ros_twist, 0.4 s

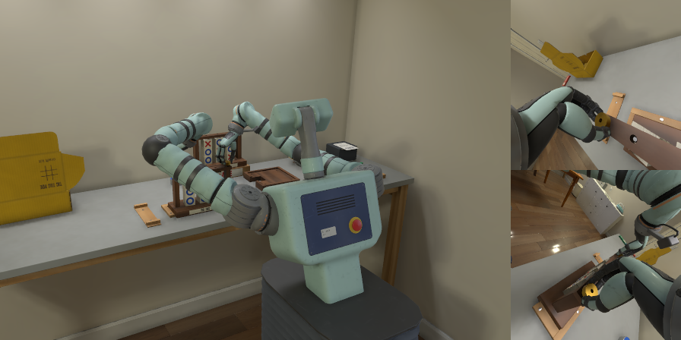R 603 63 974, -1 1 -100, -23 97 1, 22, tips 13 21 105, 18 56 105, 3 56 105. L 601 277 973, -1 0 -100, -45 -89 0, 21, tips 12 -20 105, 18 -55 106, 3 -52 106. Base. Camera -873 755 1526, 82 -46 -34, -48 -88 2

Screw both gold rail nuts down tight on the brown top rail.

right_twist: {linear: {x: 0.001, y: 0.000, z: 0.001}, angular: {x: -0.01, y: 0.00, z: -0.69}}
right_gripper: {position: 0.005}
right_thumb: {thumb_x: 0.004, thumb_y: 0.024, thumb_z: -0.007}
right_index: {index_x: -0.001, index_y: -0.018, index_z: -0.003}
right_middle: {middle_x: -0.002, middle_y: -0.012, middle_z: -0.002}
left_twist: {linear: {x: -0.001, y: -0.001, z: -0.003}, angular: {x: 0.00, y: 0.00, z: -0.68}}
left_gripper: {position: 0.005}
left_thumb: {thumb_x: 0.002, thumb_y: -0.034, thumb_z: -0.006}
left_index: {index_x: -0.002, index_y: 0.004, index_z: -0.002}
left_middle: {middle_x: 0.000, middle_y: -0.002, middle_z: -0.002}
cmd_vel: {linear: {x: 0.000, y: 0.000}, angular: {z: 0.000}}
